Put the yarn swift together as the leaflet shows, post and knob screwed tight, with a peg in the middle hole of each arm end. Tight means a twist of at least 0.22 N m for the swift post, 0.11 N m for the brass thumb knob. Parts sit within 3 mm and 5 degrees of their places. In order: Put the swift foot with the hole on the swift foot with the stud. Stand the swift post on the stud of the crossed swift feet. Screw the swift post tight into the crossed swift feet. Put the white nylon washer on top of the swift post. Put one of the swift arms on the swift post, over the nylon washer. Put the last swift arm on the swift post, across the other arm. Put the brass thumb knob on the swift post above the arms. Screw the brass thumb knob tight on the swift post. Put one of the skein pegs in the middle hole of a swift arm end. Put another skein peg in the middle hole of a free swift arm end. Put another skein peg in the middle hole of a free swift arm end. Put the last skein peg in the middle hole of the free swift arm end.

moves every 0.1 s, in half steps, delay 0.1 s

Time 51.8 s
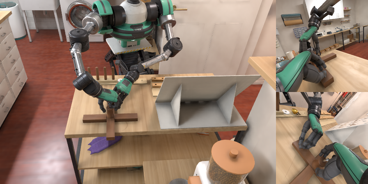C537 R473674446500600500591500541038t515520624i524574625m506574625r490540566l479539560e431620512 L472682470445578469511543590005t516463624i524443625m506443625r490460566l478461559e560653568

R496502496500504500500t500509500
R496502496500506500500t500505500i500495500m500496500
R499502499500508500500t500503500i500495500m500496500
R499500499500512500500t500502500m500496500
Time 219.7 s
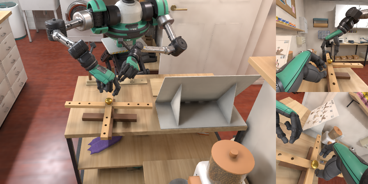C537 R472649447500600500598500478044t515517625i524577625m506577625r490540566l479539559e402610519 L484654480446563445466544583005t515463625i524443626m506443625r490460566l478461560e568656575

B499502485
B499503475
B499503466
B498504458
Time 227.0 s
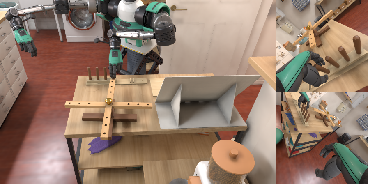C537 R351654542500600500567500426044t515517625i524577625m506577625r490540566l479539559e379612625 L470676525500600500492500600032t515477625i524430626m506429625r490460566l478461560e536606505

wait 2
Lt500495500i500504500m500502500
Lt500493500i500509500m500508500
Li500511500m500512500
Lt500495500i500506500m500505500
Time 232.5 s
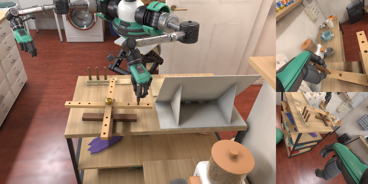C537 R351654542500600500567500426044t515517625i524577625m506577625r490540566l479539559e379612625 L506653448499600497443502582008t515466624i525443626m506443625r490458557l478459552e567606512

L501502504493500502500t501499500i499502499r500501503l501501503
L500504503r500501503
L499506501r500501503l500501502e504494501
L500514500l500500502
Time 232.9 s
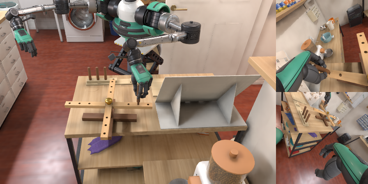C537 R351654542500600500567500426044t515517625i524577625m506577625r490540566l479539559e379612625 L506654448498600493443504582010t515468625i524443625m507443625r490459561l479460555e568606512

L500522500r500500502l500500502
L501524501t500499499i500501500
Lr500500501
Lr500500501
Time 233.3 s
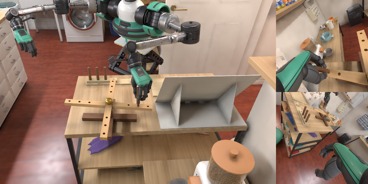C537 R351654542500600500567500426044t515517625i524577625m506577625r490540566l479539559e379612625 L506658448498600493443504582010t515468624i524443626m507442625r490459563l478460557e568607512

Lt500495499i499502499
Lt501491498i499503499m499502499r500500498l501500499
L500490500t501490498i499504499m499503499r500500497l501500498
L500476500
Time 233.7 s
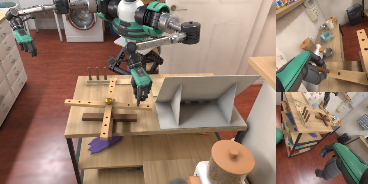C537 R351654542500600500567500426044t515517625i524577625m506577625r490540566l479539559e379612625 L506658448498600493443504582009t515467624i524443625m506442625r490459564l479460557e568607512

L500474500t501494498i499506498r500500497l500500498
L500486500t500496499i499505498m500502499l500500498
Lt500497499i499504498m500501499r500499498l500499498
L500498500t500498500i499503499l500499499
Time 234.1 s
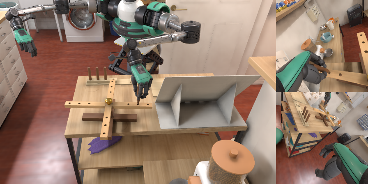C537 R351654542500600500567500425044t515517625i524577625m506577625r490540566l479539559e379612625 L506654448498600493443504582008t515466624i524443626m506443625r490459560l479460555e568606512

Lm501500500r500499501l500500501
L500498500501500499500t501495499r500500501
L497500500506500494500t501496499
L496500499508500491500t501497499
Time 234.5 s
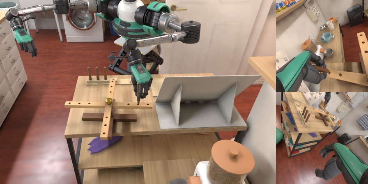C537 R351654542500600500567500426044t515517625i524577625m506577625r490540566l479539559e379612625 L506654448498600494443504582009t515467625i524443626m506442625r490459560l478460555e568606512

L497500497510500490500t501498499i499503499r500500501l501500501
L497500497510500490500r500500502
L499500499510500490500t501499499i500502499l501500502
L497500500507500493500t501496499i500503499
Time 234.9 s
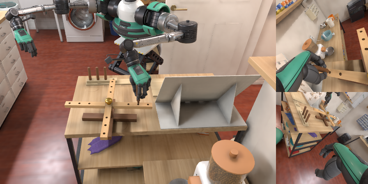C537 R351654542500600500567500426044t515517625i524577625m506577625r490540566l479539559e379612625 L505654448506600502444502583010t515467624i524443626m507442625r490459562l479460556e562604510

Lt501493498m499502499l500500499
Lt501489498i499505499m499504499r500500497l500500498
Lt501489497i498506498m499504498
Lt501491498l500499498
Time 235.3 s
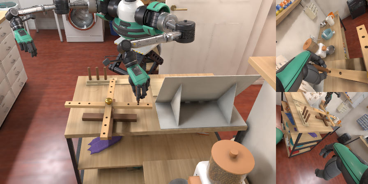C537 R351654542500600500567500426044t515517625i524577625m506577625r490540566l479539559e379612625 L505654448509600504444502583008t515466624i525442626m506443625r490459562l479460556e561604510

Lt500494498i499506498m500502499r500499497l500499498
Lt500497499i499504499m501501500
L501500501499500499500t500498499m501500500r500500499
L501502501496500499500t500499500i499503499r500500502l500501501
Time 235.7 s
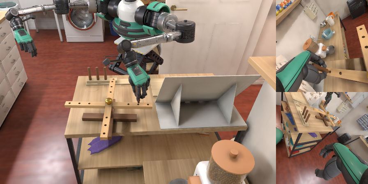C537 R351654542500600500567500425044t515517625i524577625m506577625r490540566l479539559e379612625 L505654448509600504444502583008t515466624i524443626m506443625r490458558l478459553e561604510

L501504501494500497500r500501503l501501502
L501504501494500497500r500501503l501501503
L500504503494500497500i500502499r500501503
L501504501496500499500t501498499l500500502
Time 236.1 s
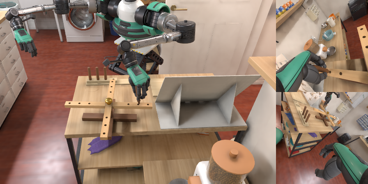C537 R351654542500600500567500426044t515517625i524577625m506577625r490540566l479539559e379612625 L505655448510599500444505583010t515468625i524443626m507443625r490459561l479460555e561604510

L500508500497500500500r500500502
L500512500i499501500m500500501l500500501
L501520501t501495499i499502500m500501500
L501524501t501491498i499504499m499502499r500500498l500500499
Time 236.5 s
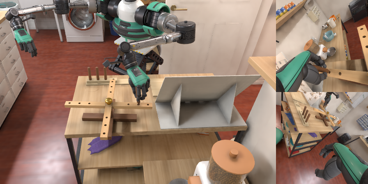C537 R351654542500600500567500426044t515517625i524577625m506577625r490540566l479539559e379612625 L505657448511599498444508582010t515468624i524443626m507442625r490459563l479460557e562606510

L500516500r500500497l500500498
L500506500t501494499m500502499e496492499
Lt501496500r500499498l500499498e497492500
Lt501497500i499504499m500501500
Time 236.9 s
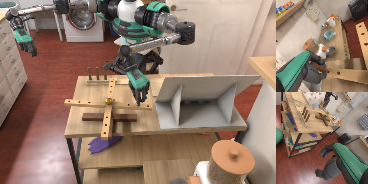C537 R351654542500600500567500426044t515517625i524577625m506577625r490540566l479539559e379612625 L505660448511599498444508582008t515466624i524443626m506443624r490459561l478460555e561605510

Lt500498499i499503499m500500501
Lr500500501l501501501
Lt500499499m500499500r500501502l501501502
Li499502499r500501503
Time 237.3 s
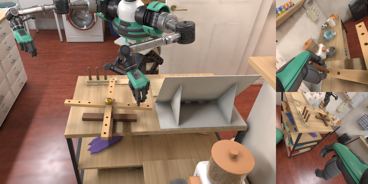C537 R351654542500600500567500425044t515517625i524577625m506577625r490540566l479539559e379612625 L505660448511599498444508582009t515467624i524443626m506443625r490458560l478460554e561605510

L503502500l500500502
Lt501497500m500501500
Lt501494499i500502499m500502499
Lr499500499l500500499
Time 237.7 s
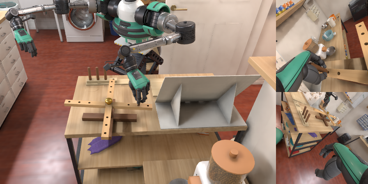C537 R351654542500600500567500426044t515517625i524577625m506577625r490540566l479539559e379612625 L506661448511599498444508582010t515468624i524443625m506442625r491459563l479460557e562605510

Lt501495499r499499498l500500498
L500494500
L500486500
L500480500t500496499
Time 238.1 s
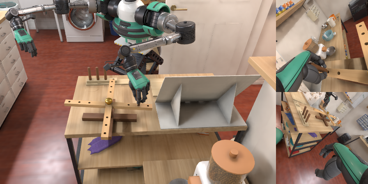C537 R351654542500600500567500426044t515517625i524577625m506577625r490540566l479539559e379612625 L506660448511599498444508582009t515467624i524443625m506442625r490459561l478460555e562605510

L500478500t500497499
L500484500i499502500
Lm500501500
Lt500496499
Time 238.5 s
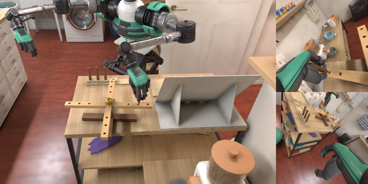C537 R351654542500600500567500426044t515517625i524577625m506577625r490540566l479539559e379612625 L506656448511599498444508582009t515467624i524443625m506442625r490459561l478460555e562604510

L500498500
Lt500497499r500500501l501500501
Lt501498499
Lr500501502
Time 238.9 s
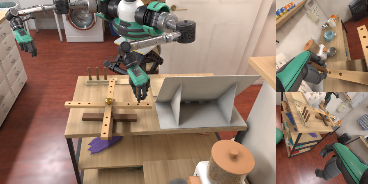C537 R351654542500600500567500426044t515517625i524577625m506577625r490540566l479539559e379612625 L506656448511599498444508582010t515467624i524443626m506442625r490459561l478460555e562604510

L499498501t500498500l500500501
Lt500495499
Lt500493499i500503499m500502499r500500499l500500499
Lt501495499r500499498
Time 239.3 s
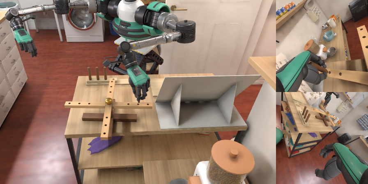C537 R351654542500600500567500426044t515517625i524577625m506577625r490540566l479539559e379612625 L505656448511599498444508582009t515467624i524443626m506442625r490460563l478460557e562604510

Lt501497499i500502499
Lt500498499m500501499
L500506500r500500501l501500501
L497514500t500498500m500501500
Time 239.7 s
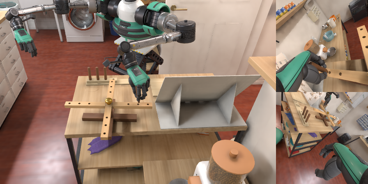C537 R351654542500600500567500426044t515517625i524577625m506577625r490540566l479539559e379612625 L505656448511599498444508582009t515467624i524443625m506442625r490459561l478460555e562604510

L497514500t501494499m500502500
L499512499t501492498i499503499m500503499r500500499l500500499
L500520500t501494499r500500498l500499498
L501526501t500496499i499502500m500502499
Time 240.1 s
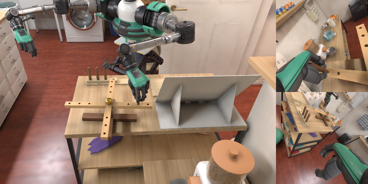C537 R351654542500600500567500426044t515517625i524577625m506577625r490540566l479539559e379612625 L505659448511599498444508582009t515467624i524443625m506442625r490459562l479460556e561605510

L501516501t500497499m500501499
L500504500t500498499r500500501l500500501
L500500500l500501502
Lt501499500i500502499m500501500r500500502
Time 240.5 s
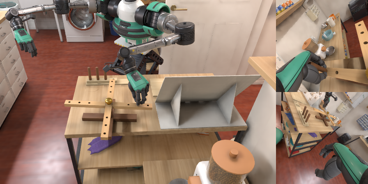C537 R351654542500600500567500426044t515517625i524577625m506577625r490540566l479539559e379612625 L505662448511599498444508582009t515467624i524443626m506442625r490459561l478459555e561606509

L500498500
L500486500t501497500l501500501
L500474500
L500480500t500498500r500500501
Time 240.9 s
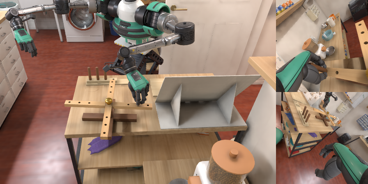C537 R351654542500600500567500426044t515517625i524577625m506577625r490540566l479539559e379612625 L505661448511599498444508582010t515468625i524443626m506442625r490459563l479460557e561606510

Lt500498499
Ll500500501
Li500501500
Lr500501501
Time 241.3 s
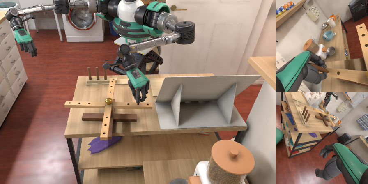C537 R351654542500600500567500425044t515517625i524577625m506577625r490540566l479539559e379612625 L505659448511599498444508582010t515468625i524443626m506442625r490459563l479460557e561605510

L501496501500500506500
L504496501502502513500
L506496500505502515500
L507496498506500517500
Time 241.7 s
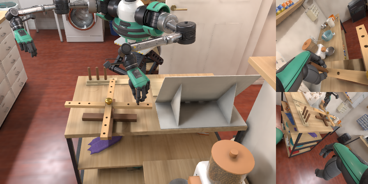C537 R351654542500600500567500426044t515517625i524577625m506577625r490540566l479539559e379612625 L505659448506600498444505583010t515468624i524443626m506442625r490460564l479460558e563606510

L507494498503500517500
L506496500503500517500
L506496500505500515500t500499500
L504496499506502517500
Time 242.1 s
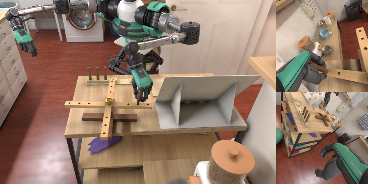C537 R351654542500600500567500426044t515517625i524577625m506577625r490540566l479539559e379612625 L506658447494600502444495583010t515468624i524443626m506442625r490460564l479460558e568607512

L506496497505500518500
L506496500503498517500
L506496500503500517500
L506496500505500515500
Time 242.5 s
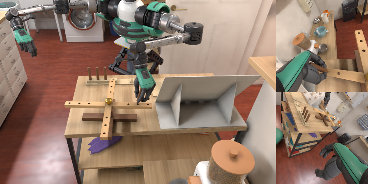C537 R351654542500600500567500426044t515517625i524577625m506577625r490540566l479539559e379612625 L507657447481598505445485582010t515468625i524443626m506442625r490460564l479460558e572608514

L506498500505498515500l500500501
L504498499504498513500r500500501
hold
L500498500500500503500
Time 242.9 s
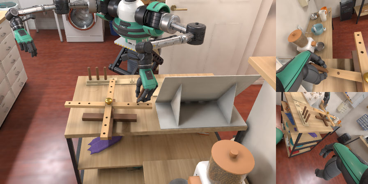C537 R351654542500600500567500426044t515517625i524577625m506577625r490540566l479539559e379612625 L507656447470595508447476581010t515468625i524443626m506442625r490460565l478460559e576609516

hold
hold
R514486488496500496500 L499500501498504493500
R528476474491500492500 L497498500496510487500
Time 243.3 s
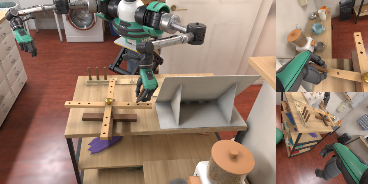C537 R351654542500600500567500426044t515517625i524577625m506577625r490540566l479539559e379612625 L507656447469595508447476581010t515468625i524443626m506442625r490460565l478460559e576609517

R549484455484502485500 L496498501494514483500
R565500438478502482500 L494498503494514480500
R572510434476500479500e501526493 L493496502493514479500e487488493
R570510436476500479500 L494496500491514480500
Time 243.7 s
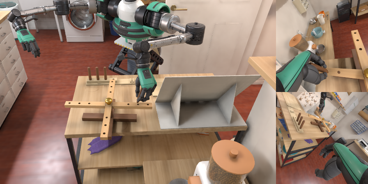C537 R361651532509599489566486426044t515517625i524577625m506577625r490540566l479539559e380614624 L507656447481598507452485587010t515468625i524443626m506442625r490460565l478460559e574609515

R557506449481502482500 L494498503491514480500
R542504462487502488500 L494500503491514480500
R521502481491500495500 L496502501493510485500
L497506503496506490500
